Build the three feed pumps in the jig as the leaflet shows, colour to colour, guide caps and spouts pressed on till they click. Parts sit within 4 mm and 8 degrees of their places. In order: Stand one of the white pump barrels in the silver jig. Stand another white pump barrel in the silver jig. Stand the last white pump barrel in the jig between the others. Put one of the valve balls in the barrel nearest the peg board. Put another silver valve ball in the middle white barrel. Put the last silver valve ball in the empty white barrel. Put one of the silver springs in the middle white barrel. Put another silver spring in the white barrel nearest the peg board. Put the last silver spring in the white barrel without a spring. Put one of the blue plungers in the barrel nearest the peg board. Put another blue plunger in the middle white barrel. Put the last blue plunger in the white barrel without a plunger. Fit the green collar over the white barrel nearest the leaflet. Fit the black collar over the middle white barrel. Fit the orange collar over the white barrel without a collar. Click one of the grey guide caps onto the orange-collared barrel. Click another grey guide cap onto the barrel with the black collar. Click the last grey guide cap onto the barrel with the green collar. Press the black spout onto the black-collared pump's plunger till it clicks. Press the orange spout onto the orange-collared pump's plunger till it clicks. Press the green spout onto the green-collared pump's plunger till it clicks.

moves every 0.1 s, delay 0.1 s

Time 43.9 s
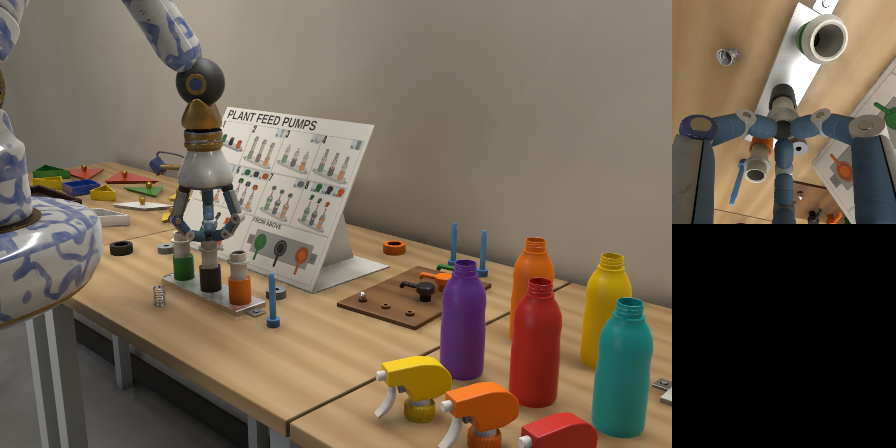C515 R449582528500600500578500562015t500484632i514508632m487507633e402453522

R511488498
R524491496
R537496493e519509505
R546500489e527514506
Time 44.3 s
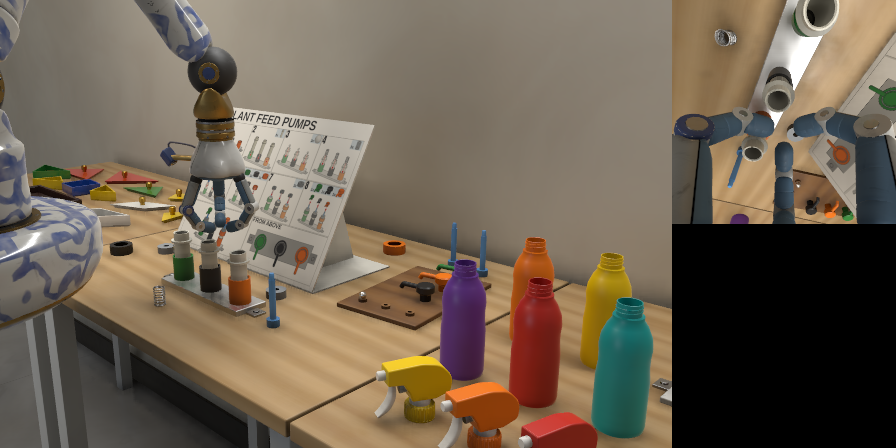C515 R456578527500600500578500562021t500482632i516509633m484509633e404452520

R550503487e533517504
R550505485e535518502
R549508485
R548510485
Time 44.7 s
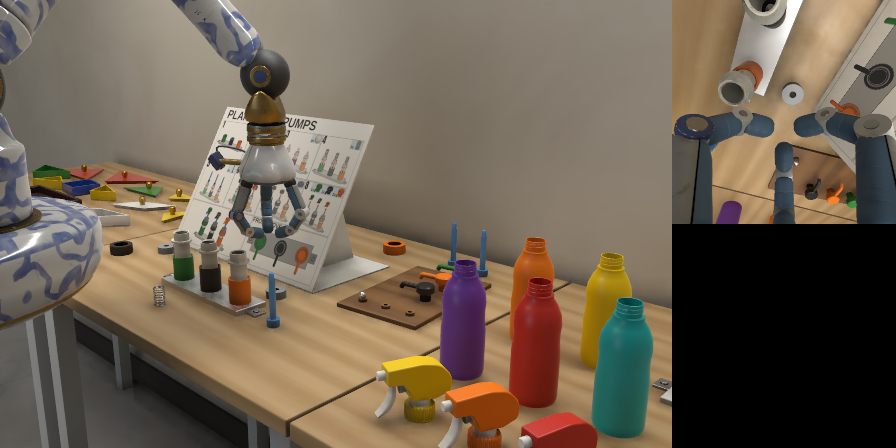C515 R477579521499600500578501562021t500481632i516509633m484510633e417459522

R548514487
R548517489
R545521492
R543525494
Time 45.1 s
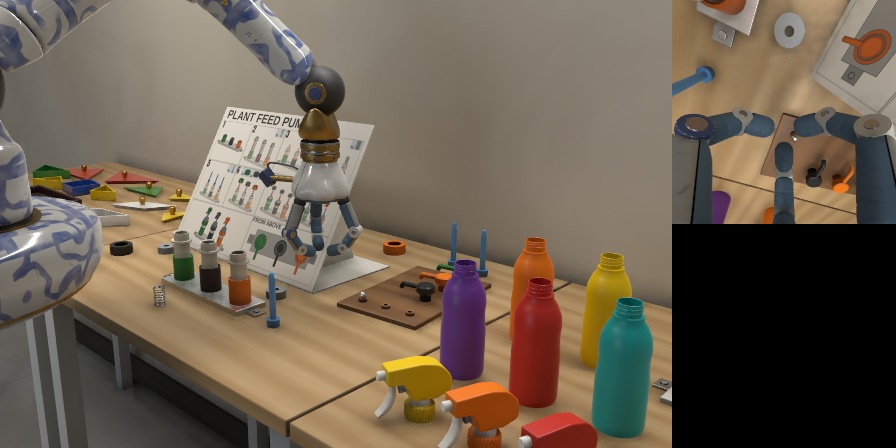C515 R497586515499600500578501562021t500481632i516509633m483510633e433470521

R536525496
R526523499e520529498
R515516501
R506507501
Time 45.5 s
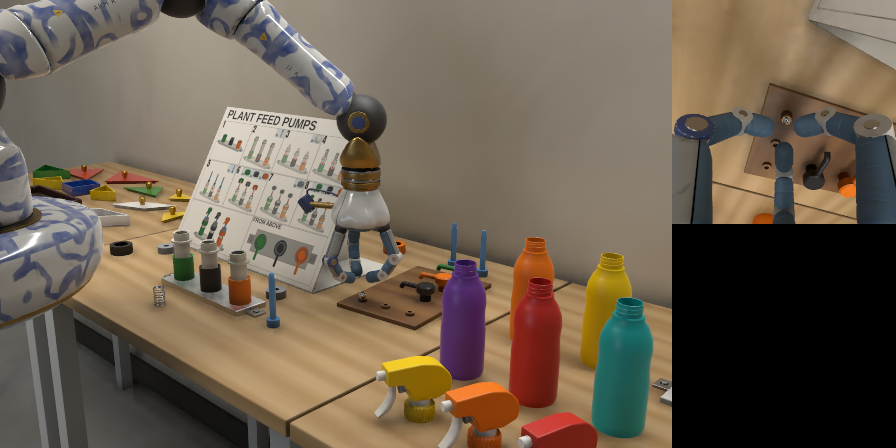C515 R510596514499600499578501563021t500481632i516509633m483510633e445484519

hold
hold
hold
hold
R500507500
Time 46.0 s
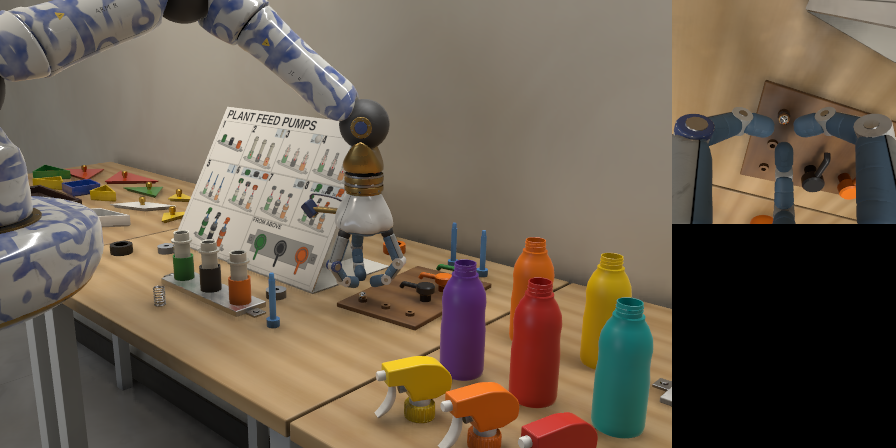C515 R511597514500600500578500562021t500481632i516509633m483510633e446486519

R500514500
R500516500
R500513500
R500507500
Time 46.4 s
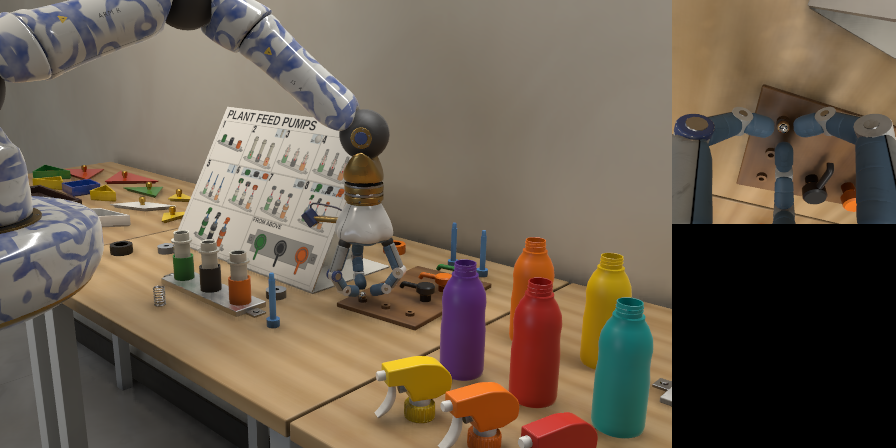C515 R511601514500600500578500563021t500481632i516509633m483510633e447489519

hold
hold
hold
Rt500505500i496498500m505497500
hold
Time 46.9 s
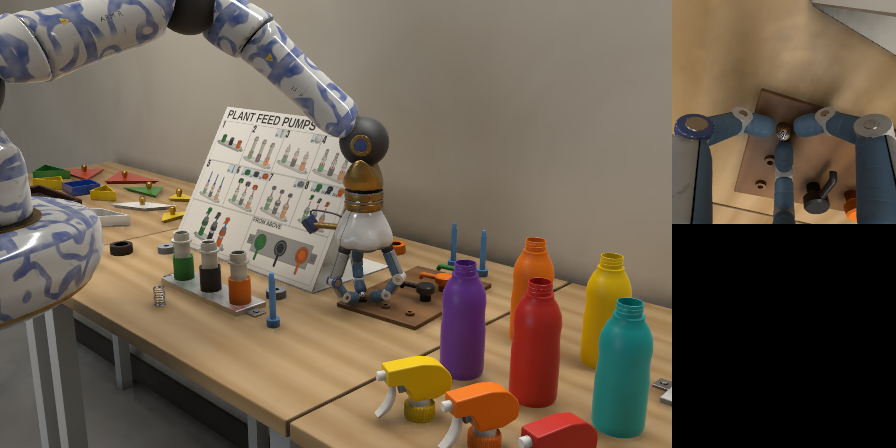C515 R511603514500600500578500563021t500481632i516509633m483510633e448490519

Rt500505500i496498500
Rt500504500i496497500m505497500
Rt500504500i496497500m505497500
Rt500498500i496497500m505497500
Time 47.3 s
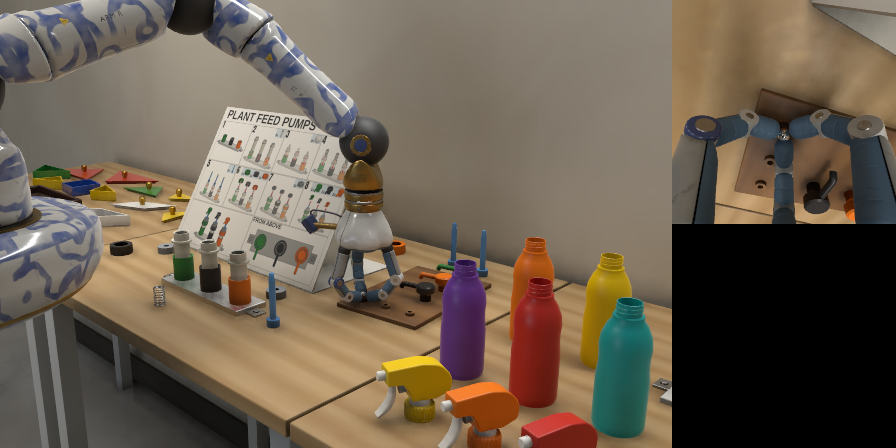C515 R511603514500600500578500563010t500487633i512507633m489507633e448490519

Rt500501498i498499498m502499497
Rt500504497i495498496m504498495
R498495499i496499496
R495485499m504498497
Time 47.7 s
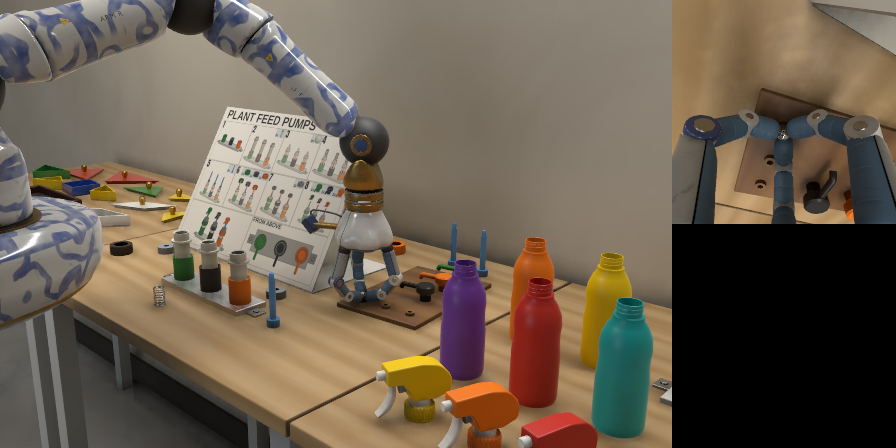C515 R511603514500600500578500563008t500487632i511506633m490505633e448490519

R486476500i496498497
R473471501t500502499
R461471504e469464507
R455473508e463465509
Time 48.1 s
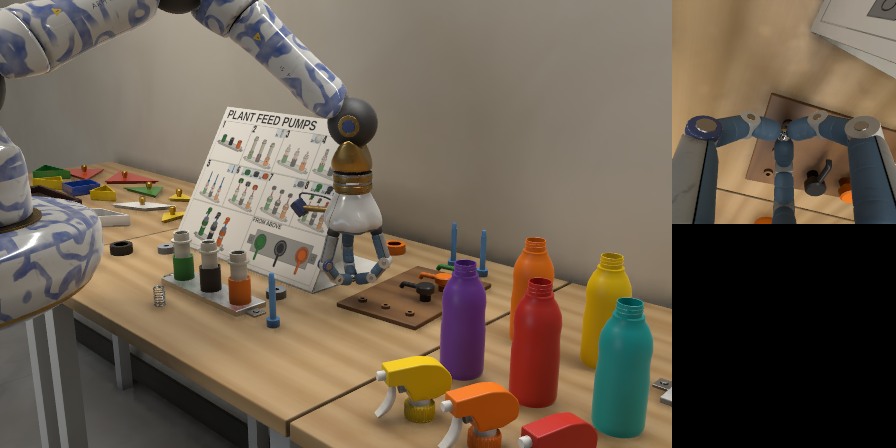C515 R505594514500600500578500563008t500488632i510506632m490506632e442480519

R453477514
R453481520
R453485524499499501500
R453487527
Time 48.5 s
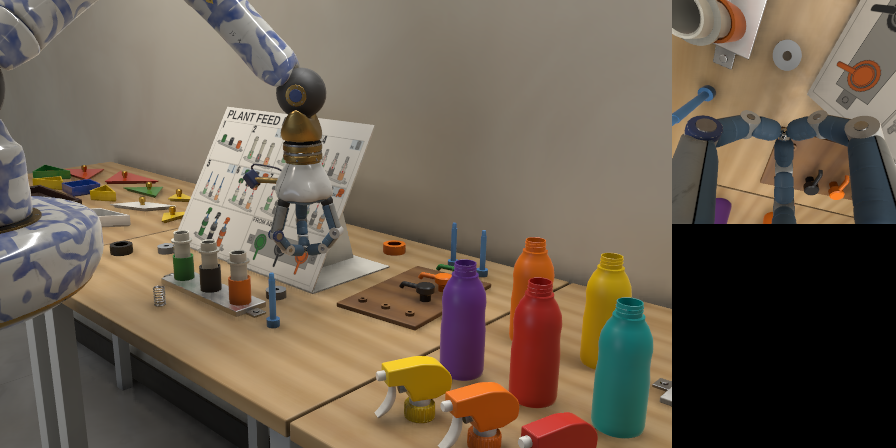C515 R486585520501600500578499562008t500488632i510506632m490506632e427466523

R453489527e460485507
R453490527e460487505
R452491525e462487502
R451493523e463488499
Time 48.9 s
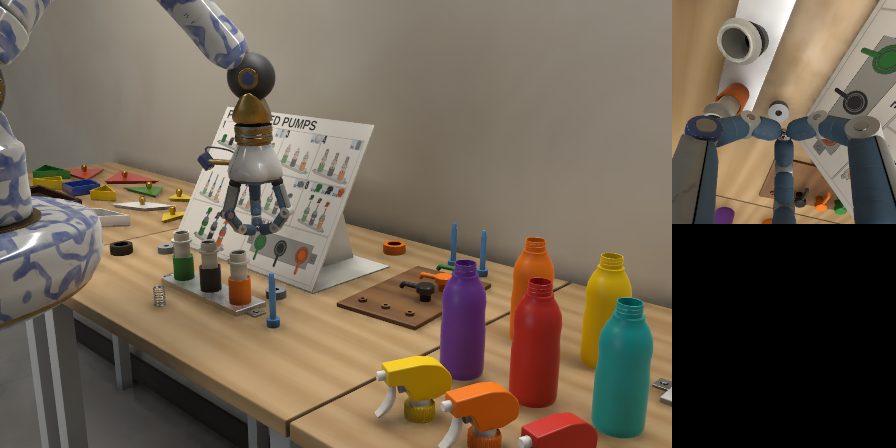C515 R466580531501600500578499563008t500488632i510506632m490506632e410459525

R450494520e464488497
R449496516e465489495
R454499511500499501500e470492495
R465503507
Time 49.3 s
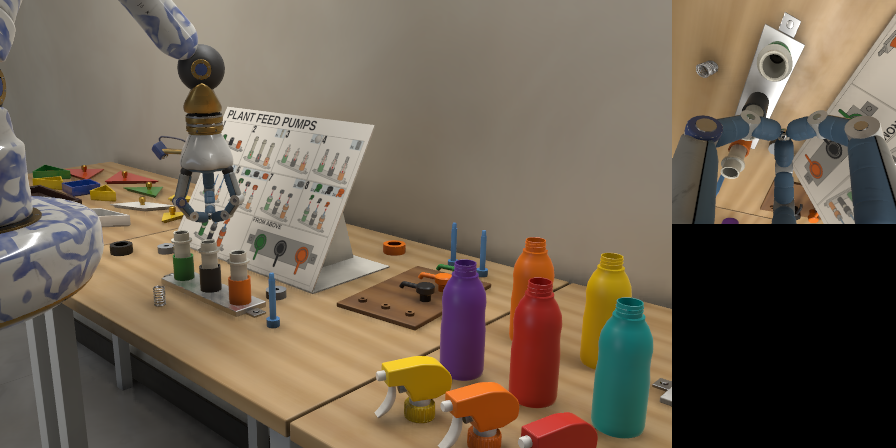C515 R445577540501600500578500563008t500488632i510506632m490506632e394454524

R478505504
hold
R498501500i497497498
hold
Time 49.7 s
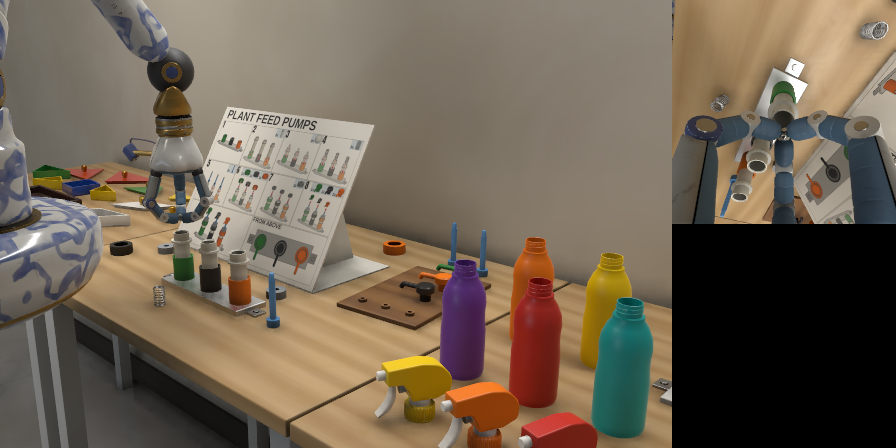C515 R435579543500600500577500564008t500488632i510506632m490506632e388453523

hold
R501507499
R501513499
R501511499
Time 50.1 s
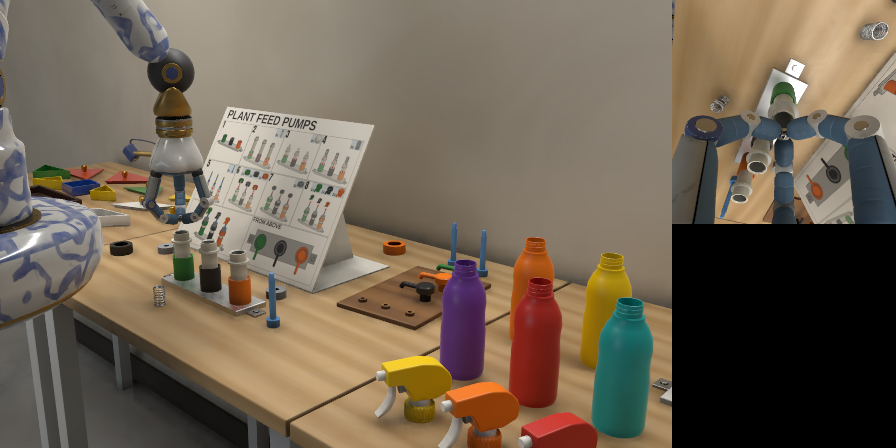C515 R435580542500600500577500564008t500488632i511506632m490506632e388453524

hold
hold
hold
Rt500501499i498499499m502498499
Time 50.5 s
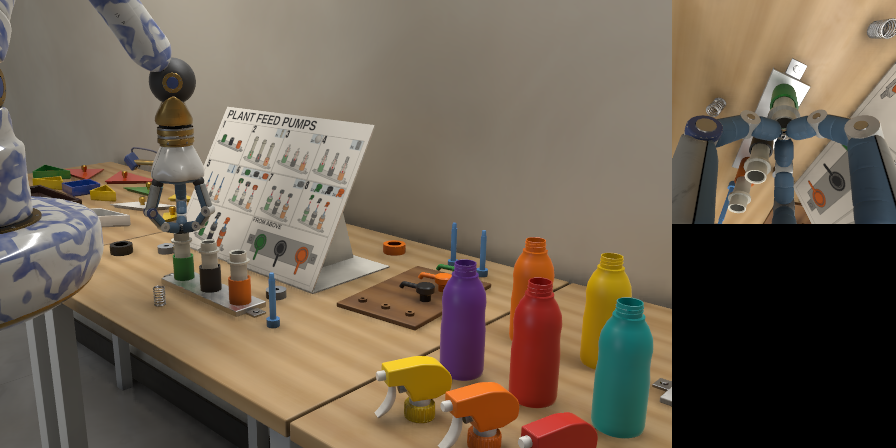C515 R435582542500600500577500564008t500488632i511506632m490506632e390455525

R500499500t500500501i499500500m501500500
Rt500499500i501500500m499501500
R500499500t500498500i502501500m499501500
Rt500498499i502501499m498501499
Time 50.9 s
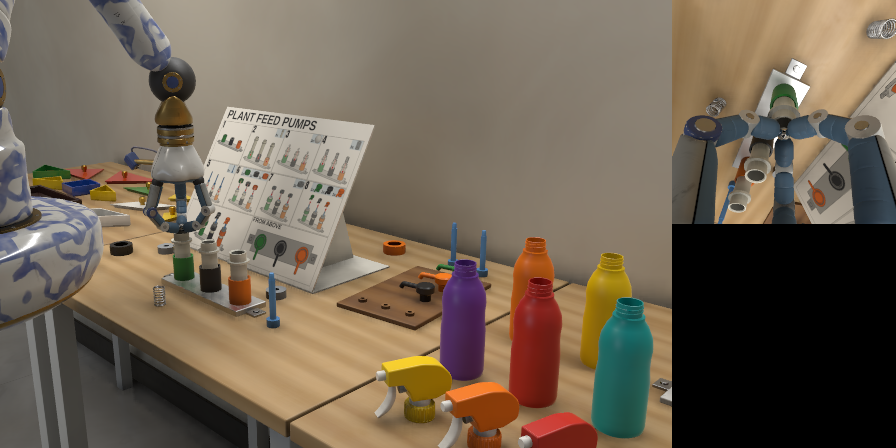C515 R435582542500600500577500564010t500487633i512506633m489506633e390455525

R500498501t500497499i503502499m497501499
R499493502t500492500i507504500m492504500
R499488506500501500500m492504500
R497492519500504500500i505503501
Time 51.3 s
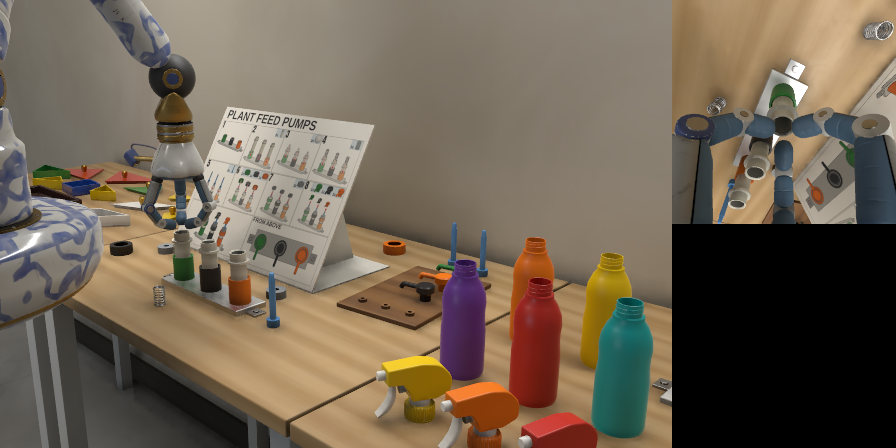C515 R435580543500600500577500564022t500480632i516509632m484509632e389454524

R494500533500507500500t500498500
R490513542500511500500i501501500
R486522544500513500500
R483527545500514500500e484536527
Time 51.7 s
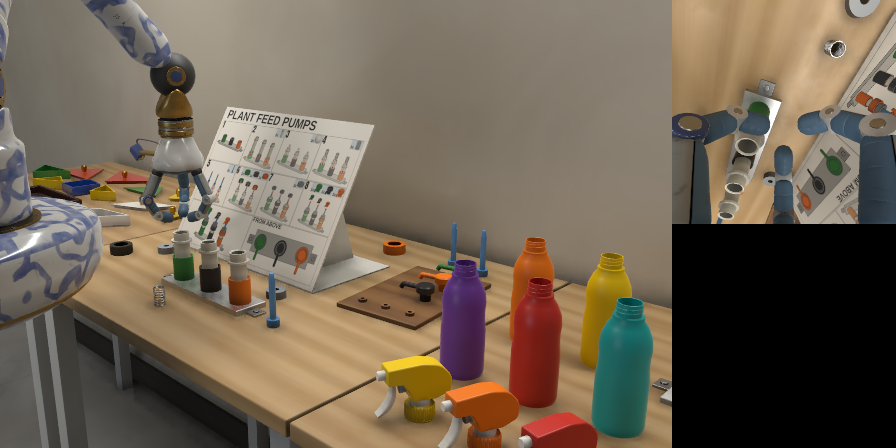C515 R432582557500600500584500554029t500477632i520511633m480511632e384459529

R483527544501513500500e484536524
R486525535501510500500
R491520523501506500500
R496511511501503500500
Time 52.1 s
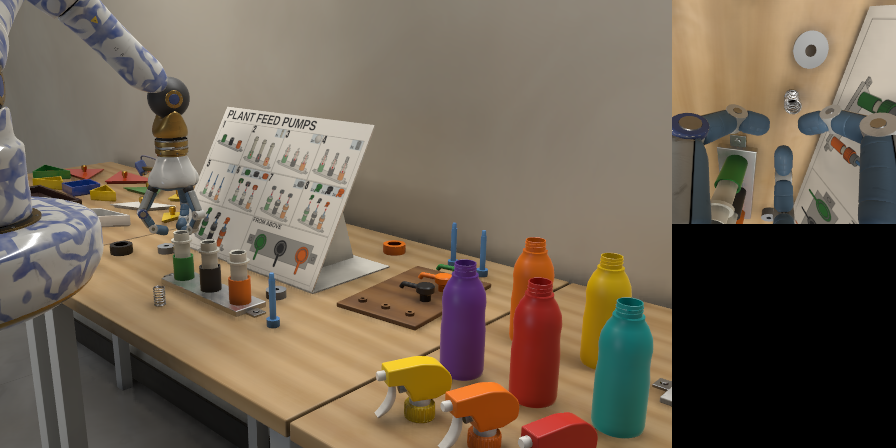C515 R426593574500600499592500539030t500477632i520511633m480511632e378473539

hold
hold
R500500500
R500502501
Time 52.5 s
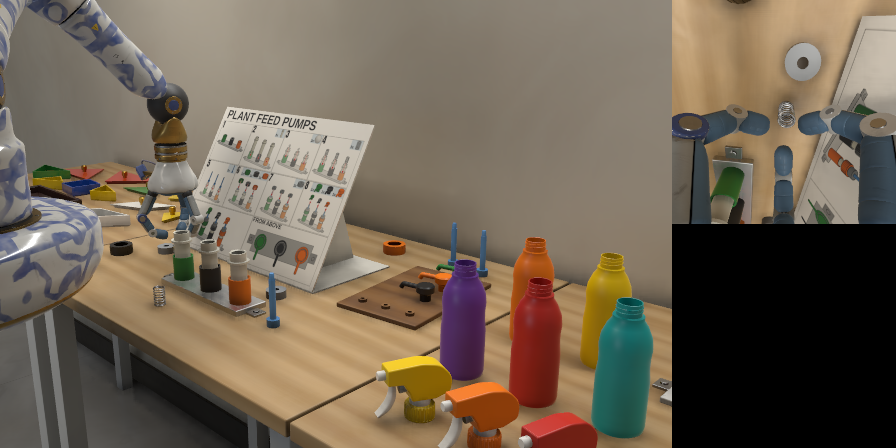C515 R426595575500600500593500538030t500477632i520511633m480511632e378476541

R501509501
R501516502
R501518502
R500516501
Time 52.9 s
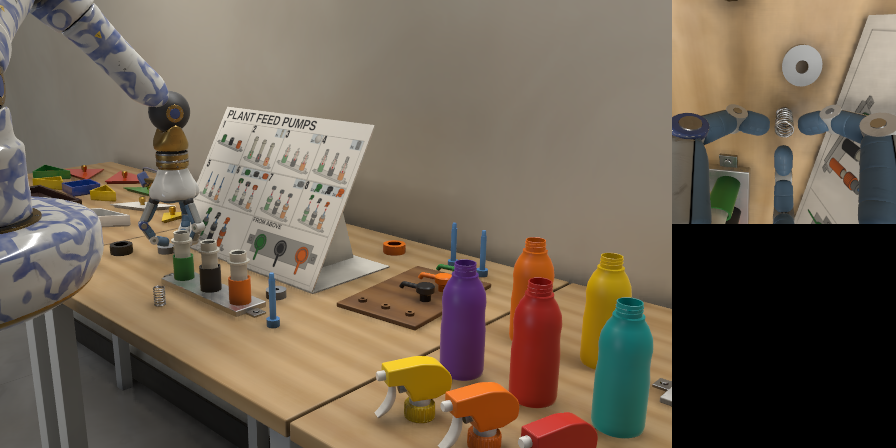C515 R426599576500600500593500538030t500477632i520511633m480511632e379479542

R500509499
hold
hold
hold
Rt500505500i496498500m504498500
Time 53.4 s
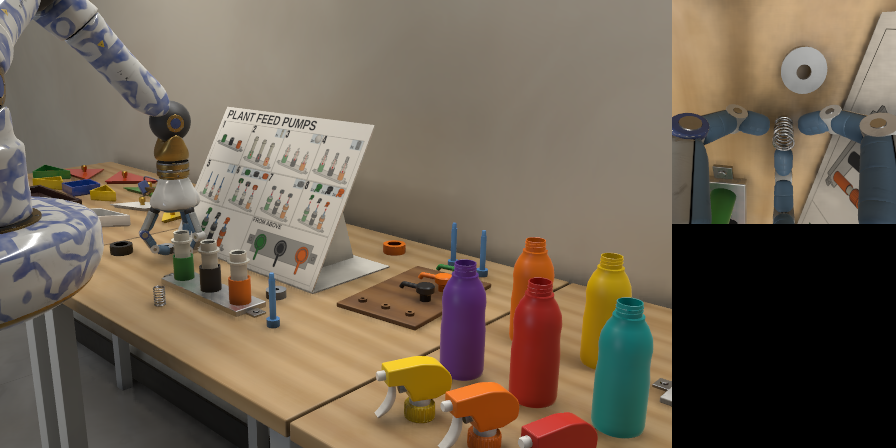C515 R426603576500600500593500538030t500477632i520511633m480511632e380481544

hold
R500500500t500505500i496498500
Rt500503500i496498500m504498500
Rt500500499i498499499m502499500
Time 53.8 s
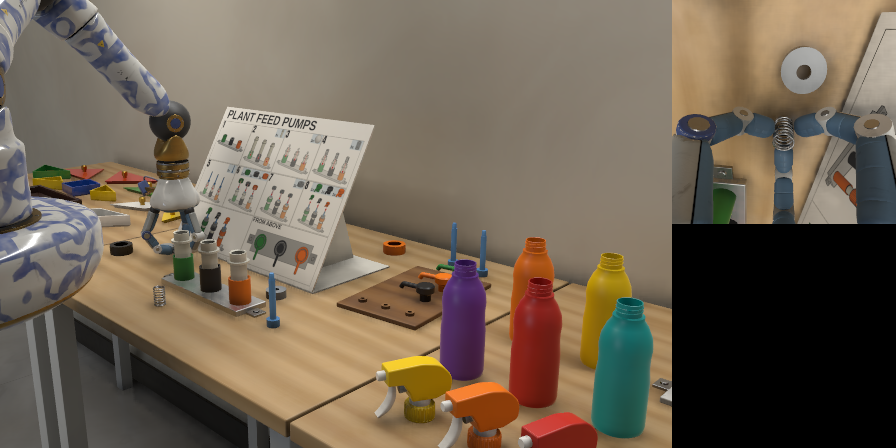C515 R426603576500600500593500538020t500482632i516509633m484509632e380481543

Rt500502498i495497497m505498498
Rt500499500i499500500m500501500
Rt500501500i497498499m502499499
Rt500503499i495497497m504497497
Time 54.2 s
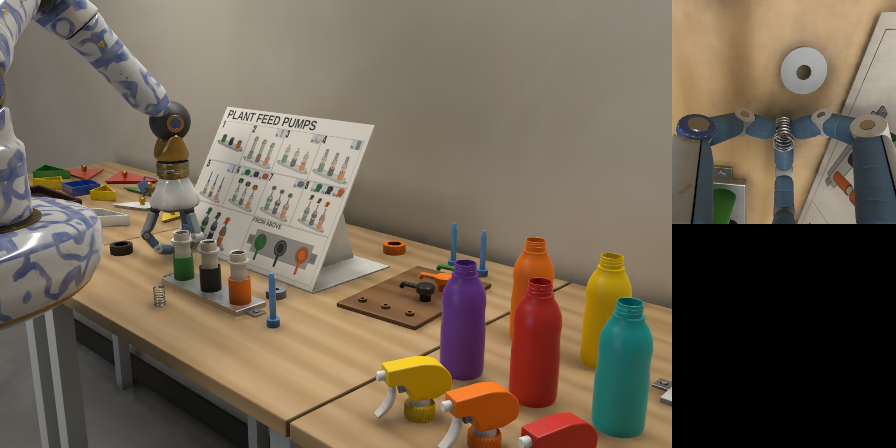C515 R426603576500600500593500538017t500483632i514508632m486508632e380481544

Rt500504498m506497496
R501494499t500504498i495497497m506497497
R502485497
R507476490
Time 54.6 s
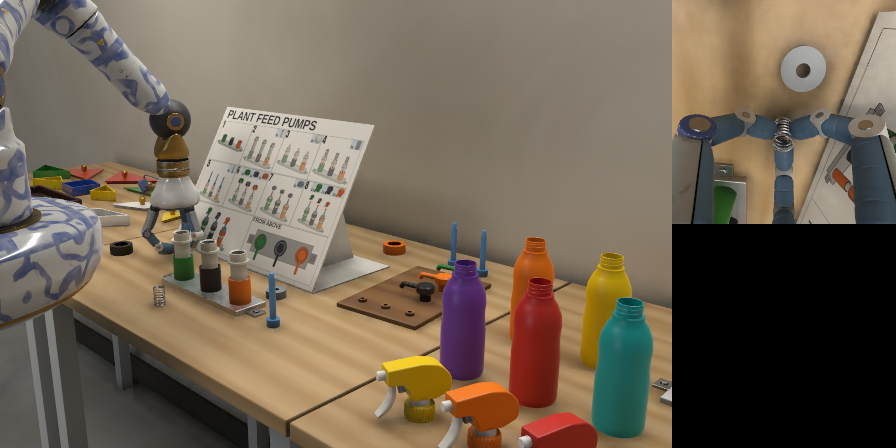C515 R426601576500600500593500538014t500484631i513507631m487508631e380481543

R515470480500499500500
R521468472e508472485
R524468466500498500500e509473484
R524471464499497500500
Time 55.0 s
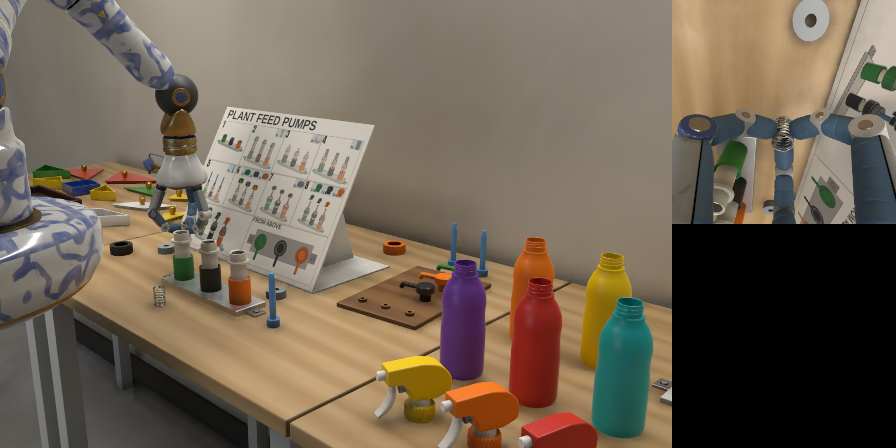C515 R433589567500600501592500539014t500484631i513507631m487508631e382470538

R524474462499497500500
R524477459499498500500
R522482456499498500500
R520486454499498500500
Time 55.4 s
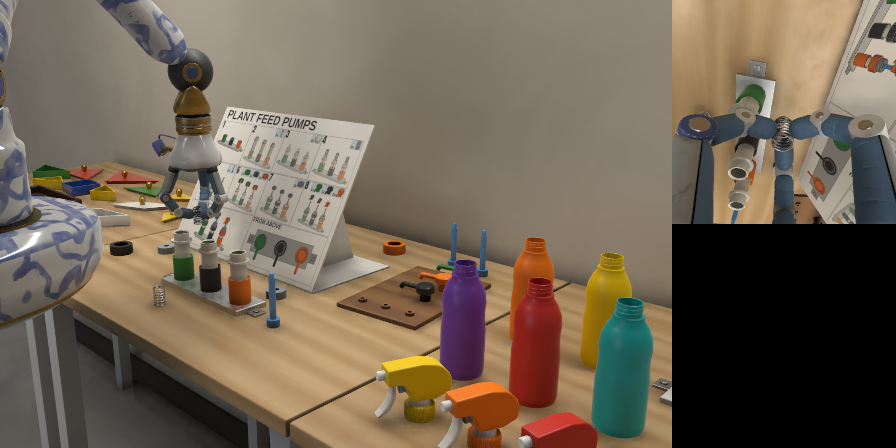C515 R441579552500600501591500542014t500484631i513507631m487508631e388459530

R517490452499498500500e514484482
R513496457e513489486
R508502468e512494492
R504505481e509498497
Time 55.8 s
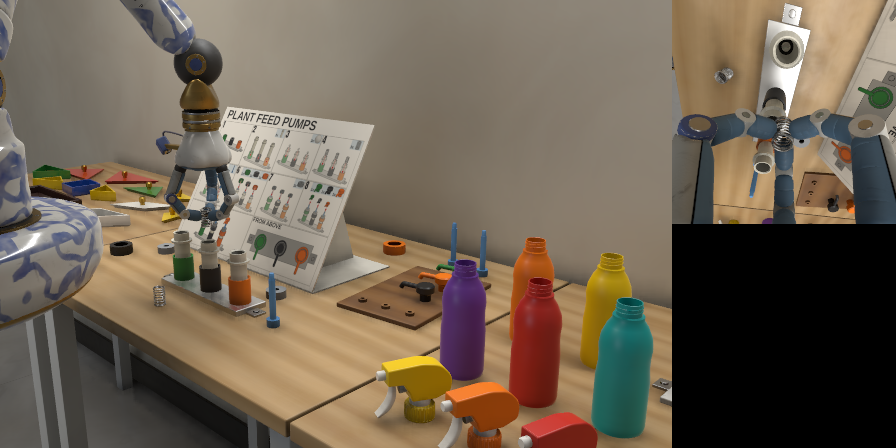C515 R448575531500600501590500544014t500484631i513507631m487508631e395452522

Re503500500
hold
hold
R501506500501500500500
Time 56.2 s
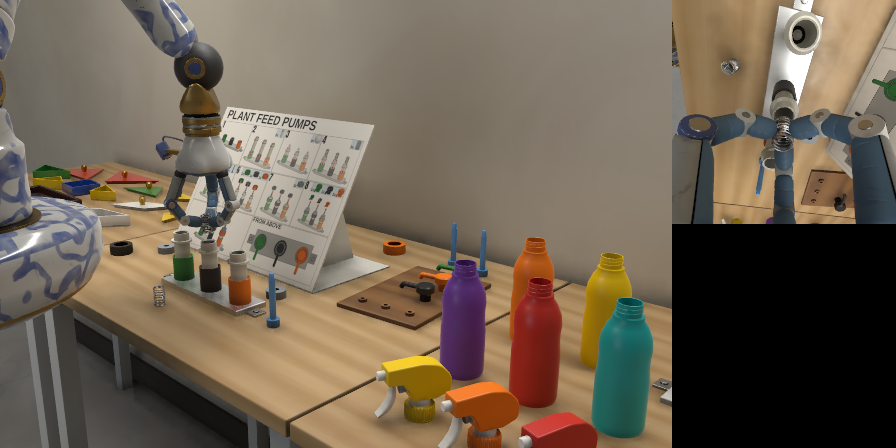C515 R449576528500600500590500544014t500484631i513507631m487508631e397451521

R502511500502500500500
R502511500
R500508501
R499506501
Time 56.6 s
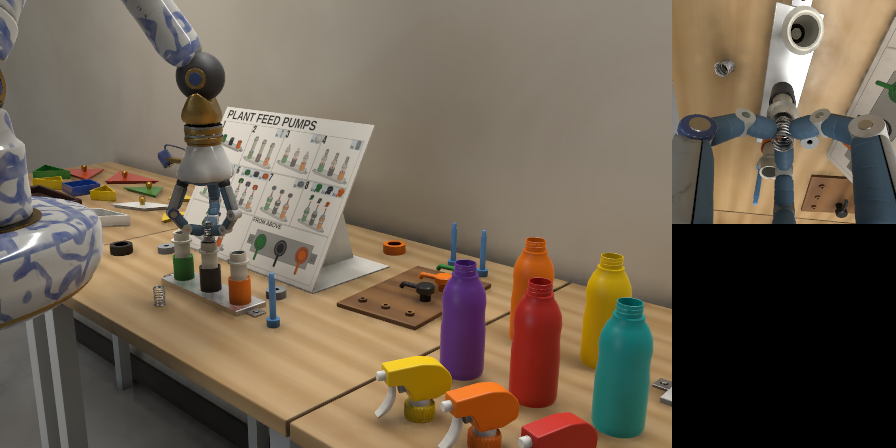C515 R449580528500600501590500544014t500484631i513507631m487508631e400453522

R500505500
hold
R500501500
hold
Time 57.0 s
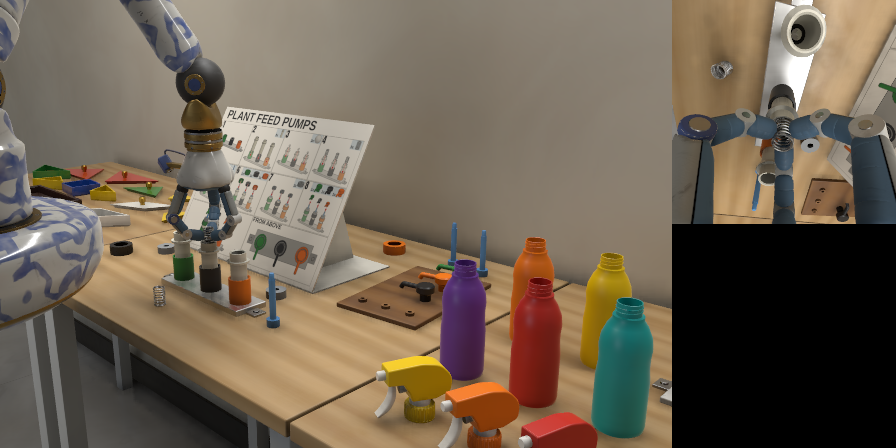C515 R449582528500600502590500544014t500484631i513507631m487508631e401454523

hold
Ri496499498m503498498
Rt500501499i499500499m501499499
R500499499t500499500i501500500m499500500
R500498499t500498500i501500500m499501500
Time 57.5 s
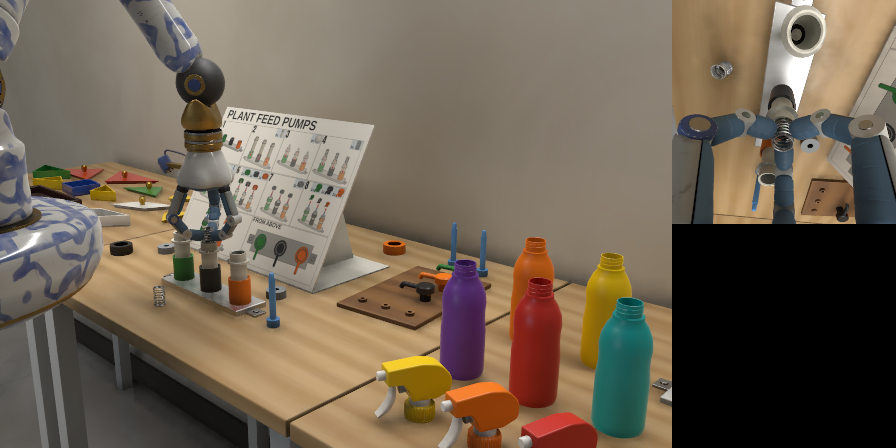C515 R449582528500600502590500544015t500484631i513507632m487508631e401454523

R499492499t500498500i502501500m499501500
R496488498t500497500i502501500m498501500
R488490493500498500500t500495500i505503500m496502500
R479498487500497500500m496502500e489490490
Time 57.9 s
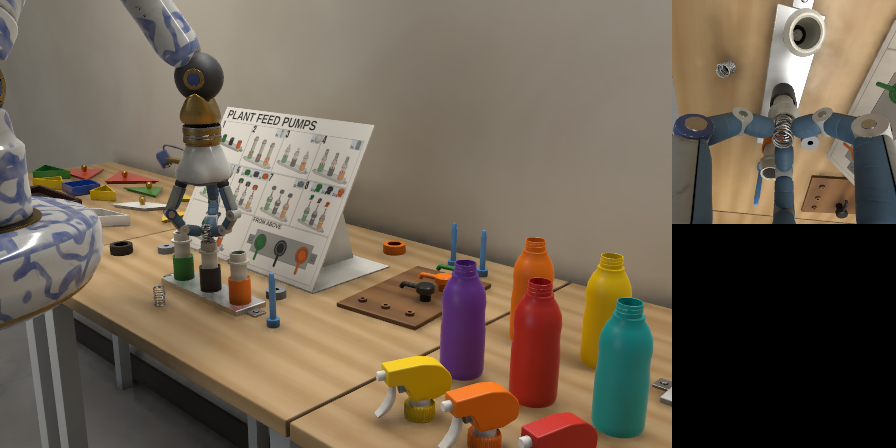C515 R448579528500600502590499544019t500481632i515508632m485509632e400452521

R474507486499496500500t500498501i504503501m496502501e492494494
R474514487498495500500t500499501e498498498
R478518490499496500500e505501501
R483517492500498500500
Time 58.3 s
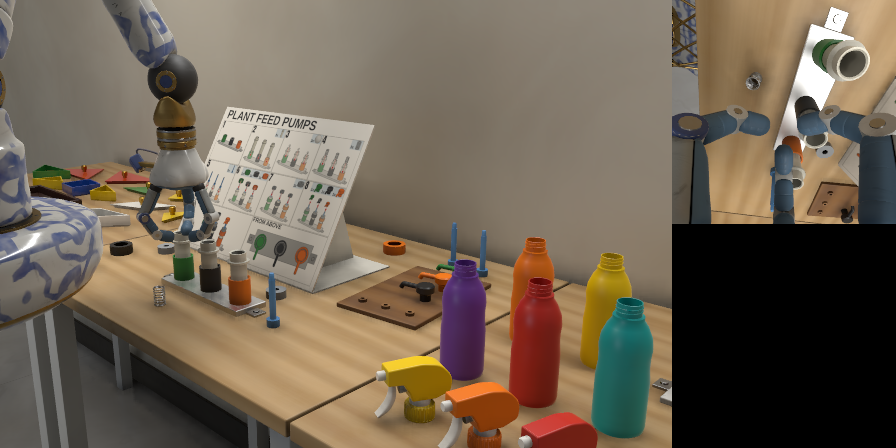C515 R439581523500600501587500550029t500477632i519511632m481511632e397449518

R490511495500499500500
hold
R499500500
hold
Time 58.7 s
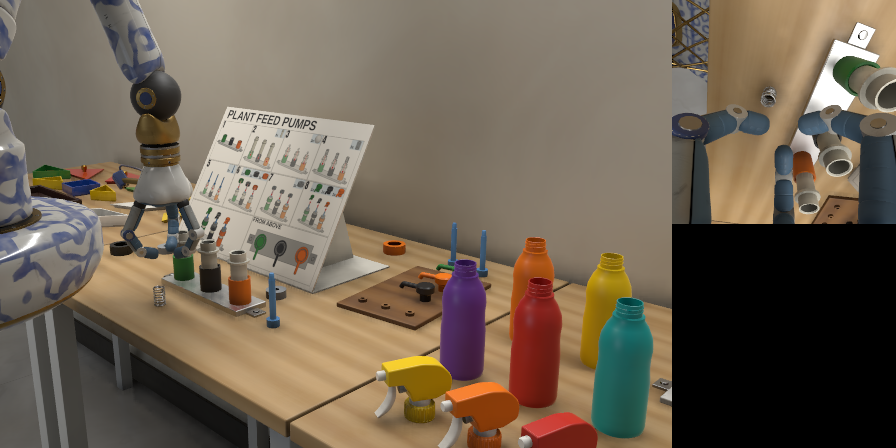C515 R434586521500600500586499552030t500477633i520511633m480511632e400450518

B499500500
B494500500
B486500500
B484500500
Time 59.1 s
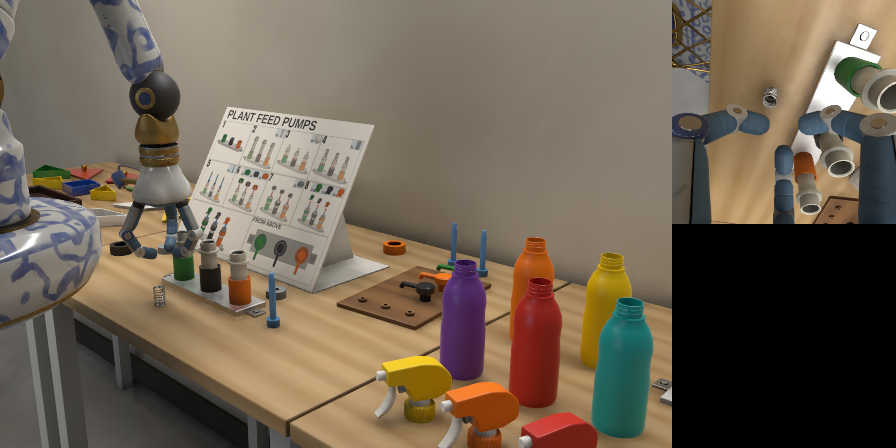C515 R433586520500600500586500551030t500477633i520511633m480511632e399450518

hold
hold
hold
hold
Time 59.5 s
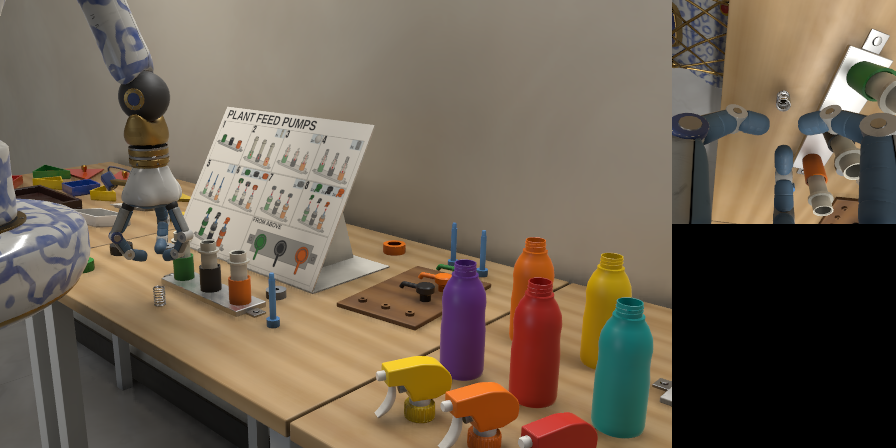C515 R431586517500600500586500551030t500477633i520511633m480511632e396450515

hold
hold
R500502500
R500510500
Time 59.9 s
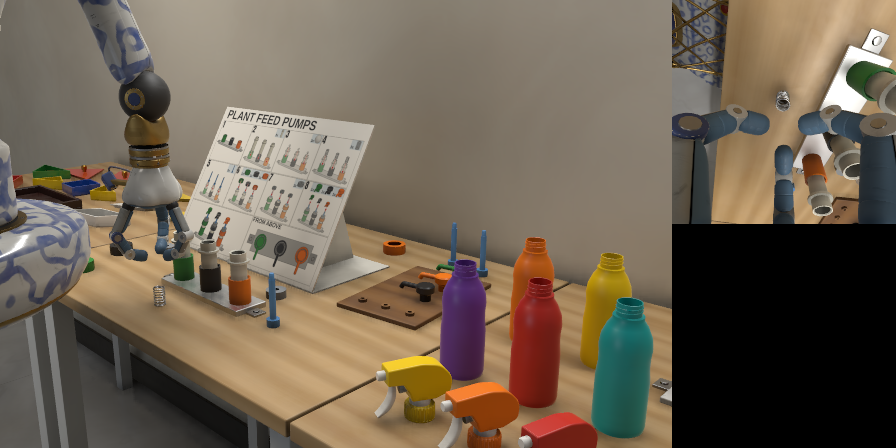C515 R430586517500600500586500551030t500477633i520511633m480511632e396450515

R500520500
R500527500
R500528500
R500526500
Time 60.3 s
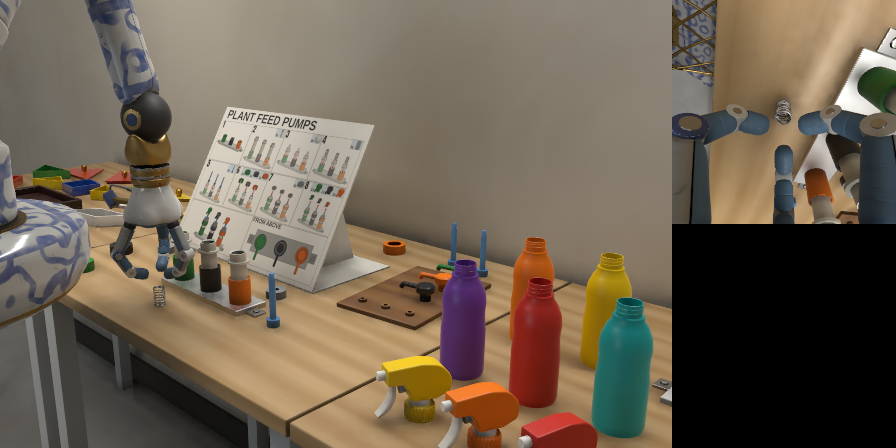C515 R430595517500600500586500552030t500477633i520511633m480511632e403454518

R500522500
R499512500
R500504500
hold
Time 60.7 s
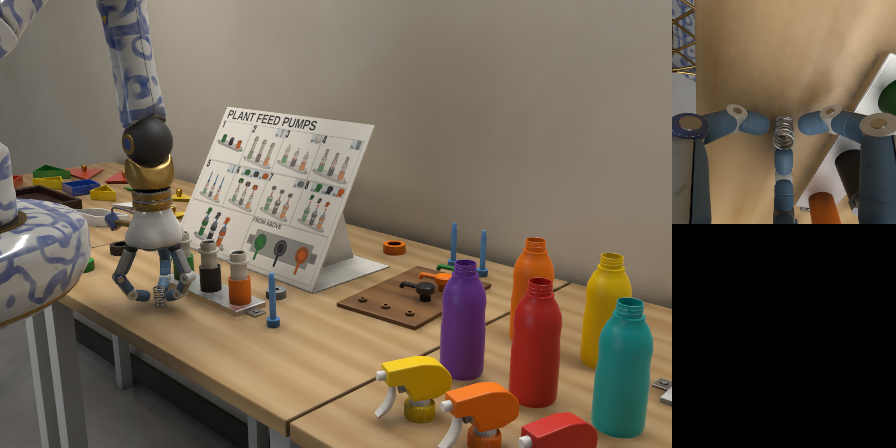C515 R430603517500600500586500552030t500477633i520511633m480511633e413461520

hold
Rt500504500i498499500m502499500
Rt500506500i496498500m504498500
Ri496498500m504498500
Rt500504500i496497500m504498500
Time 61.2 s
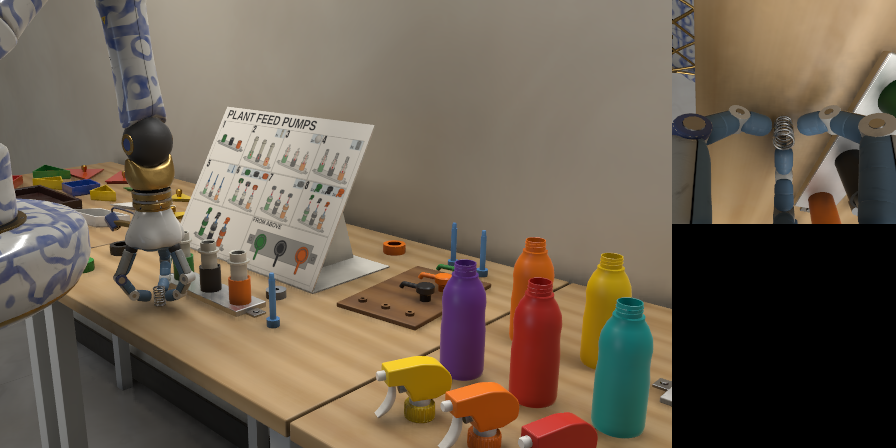C515 R430603517500600500586500552025t500480633i518511633m482510633e413461521

Rt500500499i498499499m502499499
Rt500502498i496498497m504498497
Rt500499500i499500500m501500500
Rt500501500i497498499m503498499
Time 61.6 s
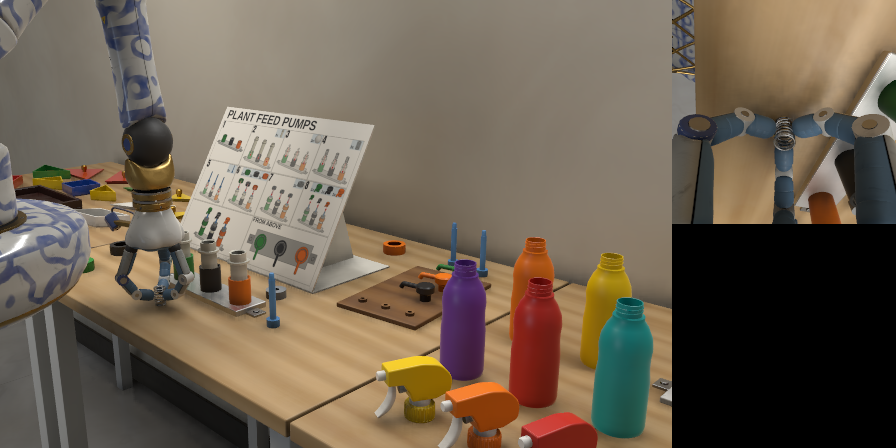C515 R430603517500600500586500552018t500483632i515509632m485509632e413461521

Rt500503498i495497497m505497497
Rt500504498i494497497m506497497
R500498500t500504498
R502488499e495490493
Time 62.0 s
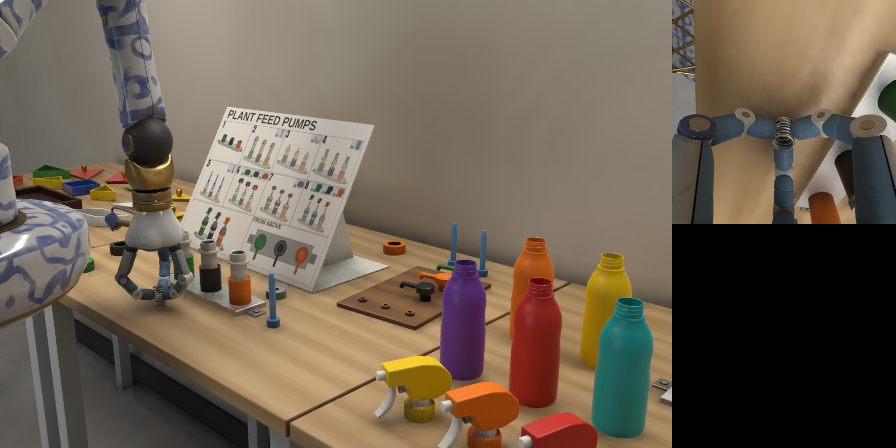C515 R430603517500600500586500552015t500484631i513507631m487507631e413461521

R507476496e485482489
R516465491500499500500i495497497
R525458488
R532458491499499500500
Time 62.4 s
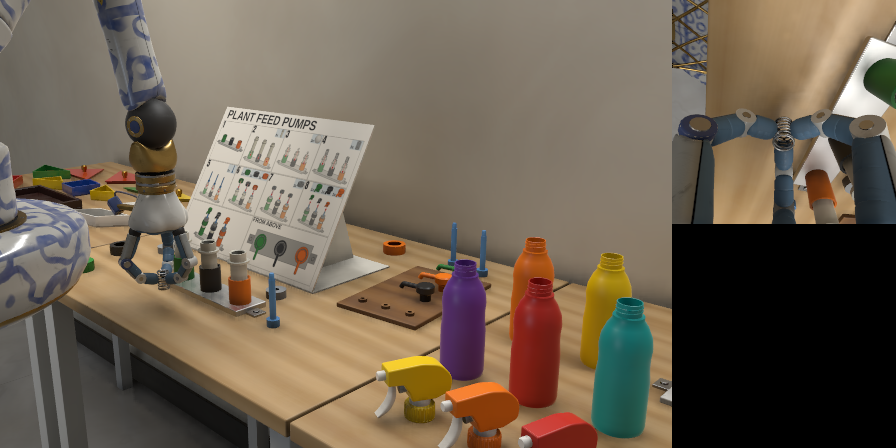C515 R434594516500600501585499552014t500484631i513508631m487507631e407454516

R538461496
R545469500499499500500
R549480502
R543493502
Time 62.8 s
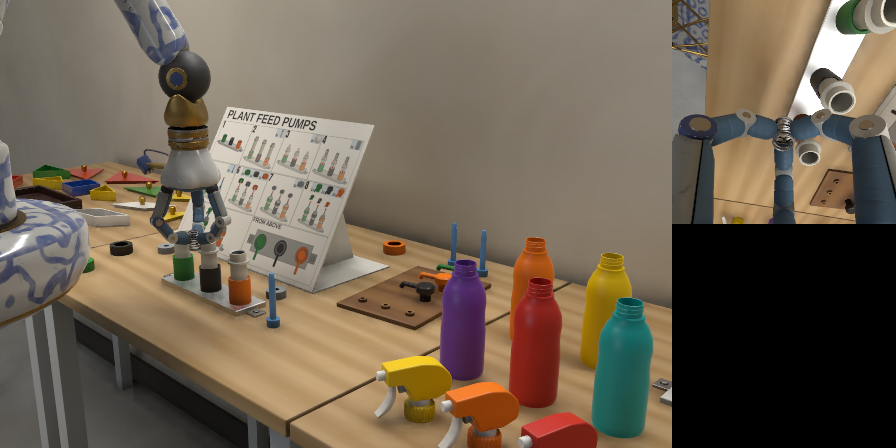C515 R446579513500600501585500553014t500484631i513508631m487507631e402449512

R531501502e516513510
R517503501e509509507
hold
hold
